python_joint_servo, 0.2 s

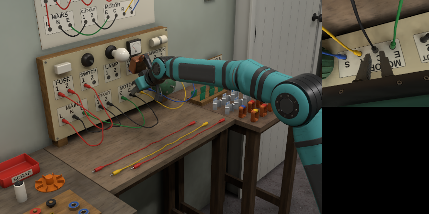R joints 30 24 76 9 28 -11, 947 -484 127, 72 -33 -61, 41 91 0, 19. Base. Camera 294 852 723, 34 -84 -41, -93 -37 -3
arm.servo_j([0.516, 0.415, 1.322, 0.151, 0.495, -0.185])
arm.gripper.move(0.019)
base.move(0.000, 0.000, 0.000)

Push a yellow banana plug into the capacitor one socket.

arm.servo_j([0.482, 0.361, 1.308, -0.124, 0.616, 0.162])
